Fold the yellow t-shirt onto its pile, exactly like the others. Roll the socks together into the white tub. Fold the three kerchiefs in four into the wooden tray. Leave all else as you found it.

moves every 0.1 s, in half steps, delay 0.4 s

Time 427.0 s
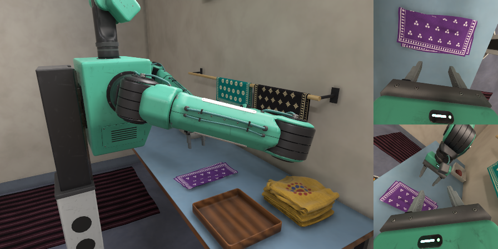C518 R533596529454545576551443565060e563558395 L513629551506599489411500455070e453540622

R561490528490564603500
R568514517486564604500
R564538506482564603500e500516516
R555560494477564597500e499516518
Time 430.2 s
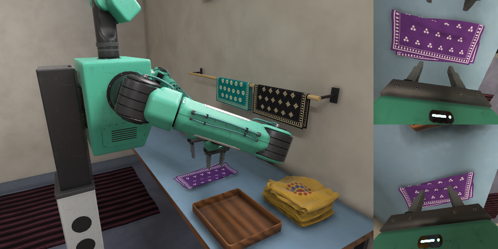C518 R533640515494599511411499454060e561574423 L517640546505599489411500455065e461548617

R498530501 L500530498
R499526498 L496526499
R499520498 L496522499
R498516500 L498516500
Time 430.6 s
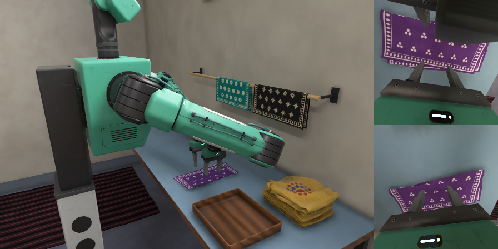C518 R530652521494599511411500454060e559579428 L520651541505599489411499455060e466554613

R498512500 L498512500
R499508498 L498508500
R499504498 L498504500
R499502498
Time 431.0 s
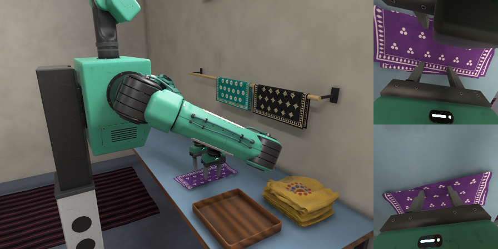C518 R530658521494599511411500454060e557582428 L520657541505599489411500454060e466558612

hold
hold
hold
hold
